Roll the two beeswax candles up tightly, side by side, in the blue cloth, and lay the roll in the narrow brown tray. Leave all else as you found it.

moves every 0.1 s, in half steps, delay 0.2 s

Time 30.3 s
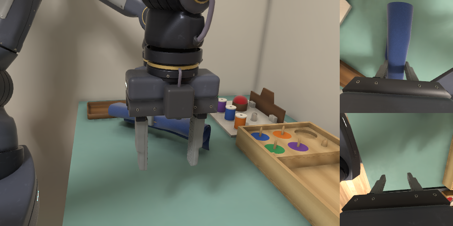C522 R501555336500600500597500523060e446471285 L495568404500600500443500418044e427477430

L479508563500444500500
L478512565500446500500
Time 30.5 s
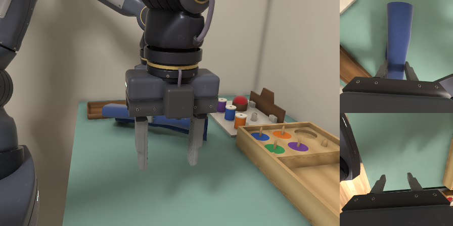C522 R501555336500600500597500523060e446471285 L492568410500600500466500406044e424476431

L479512563500446500500
L479510559502448501500
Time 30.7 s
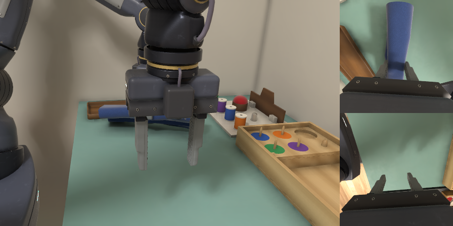C522 R501555336500600500597500523060e446471285 L490569417500600499486499401044e422475432

L484506545502460501500
L489504530500474500500
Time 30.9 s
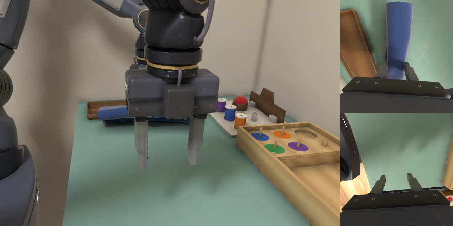C522 R501555336500600500597500523060e446471285 L488571424500600499506499400044e420475433

L495502515500488500500
hold
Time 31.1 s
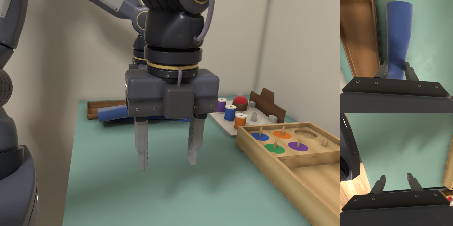C522 R501555336500600500597500523060e446471285 L487572429500600500521500402044e418475433

hold
hold
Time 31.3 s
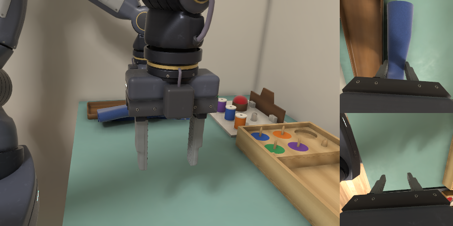C522 R501555336500600500597500523060e446471285 L486572431500600499527500404044e418475434

hold
L494500517
L486502536503500499500
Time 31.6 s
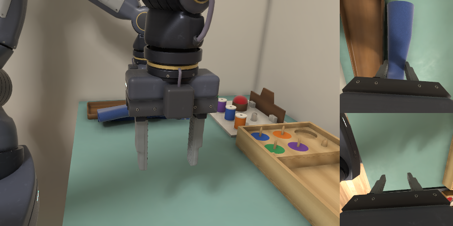C522 R501555336500600500597500523060e446471285 L486572431500600500527500404044e418475434

L480506562
L478508574504498500500
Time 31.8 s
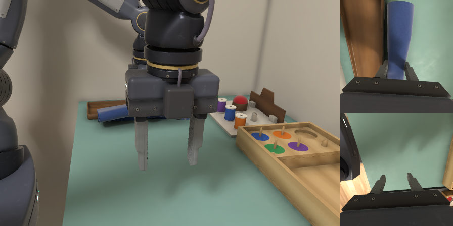C522 R501555336500600500597500523060e446471285 L486572432499600500527500404044e418475434

L478512579506498501500
L479514568506500501500
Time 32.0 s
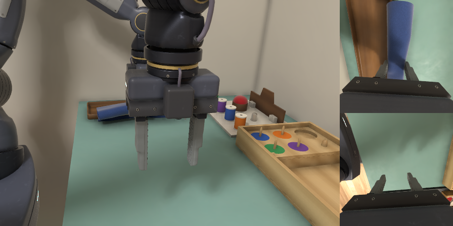C522 R501555336500600500597500523060e446471285 L484573438500600501527501404044e416475435

L481518555
L485520542504500502500
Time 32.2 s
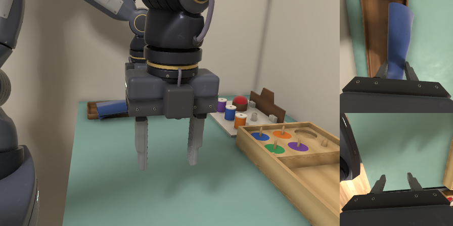C522 R501555336500600500597500523060e446471285 L482574446499600502527503404044e415475436

L492516525
L497510510
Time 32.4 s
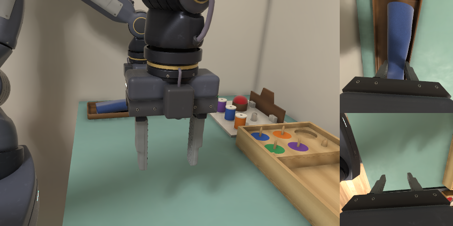C522 R501555336500600500597500523060e446471285 L480576452499600504527504404044e415476437

L498504504501500498500
hold
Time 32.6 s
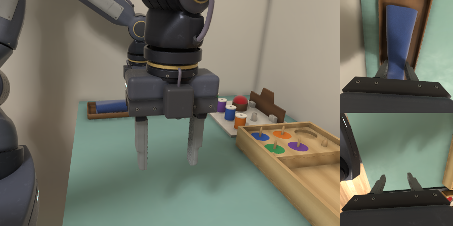C522 R501555336500600500597500523060e446471285 L479578455498600505527505404044e416477438

hold
hold
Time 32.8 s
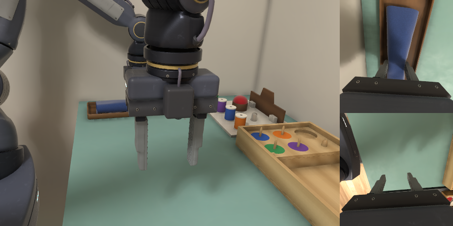C522 R501555336500600500597500523060e446471285 L479579455499600505527505404044e416477438

L497502496500500500512
L499502493
L500500491
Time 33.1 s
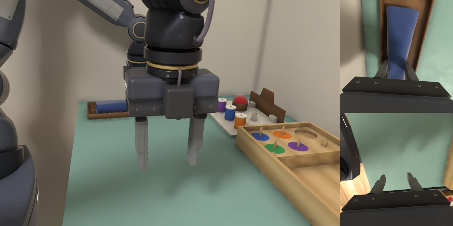C522 R501555336500600500597500523060e447471285 L479579456499600505527505404044e416477438

L500498491
L499488493
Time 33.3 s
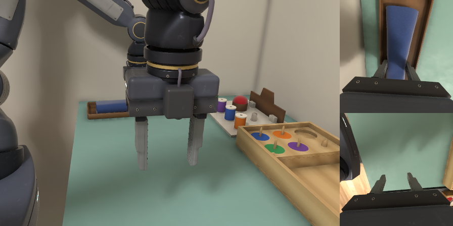C522 R501555336500600500597500523060e447471285 L479579455499600505527505404055e416477438

L500476496497500501500
L498460495494500499500
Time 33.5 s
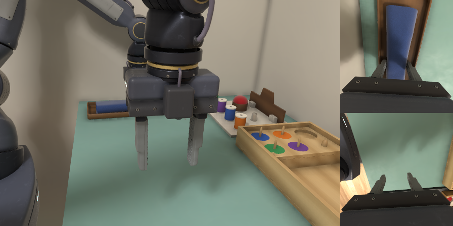C522 R501555336500600500597500523060e447471285 L479579454499600505527505404056e416477438

L492448489492500498500
L481442472
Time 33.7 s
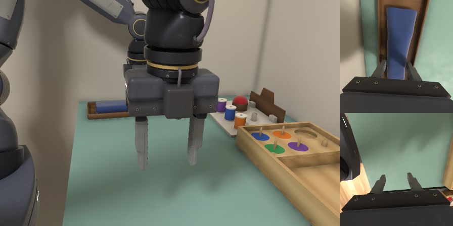C522 R501555336500600500597500523060e446471285 L480576454499600504527504404056e416476438

L470440453
L461438440
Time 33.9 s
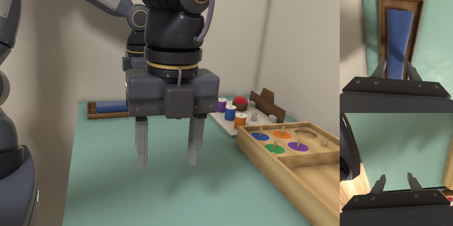C522 R501555336500600500597500523060e446471285 L479572453499600501527501404056e412475437

L458440438
L465450446
